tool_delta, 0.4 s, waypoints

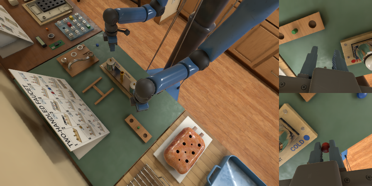R -74 741 631, -1 100 1, -26 -1 97, 18. L 86 706 240, 0 100 3, -25 -3 97, 34. Base. Camera 1702, 12 91 40, 99 -13 0

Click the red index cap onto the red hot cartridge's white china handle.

R464363464500499500491 L508410532503501501500 B500500500
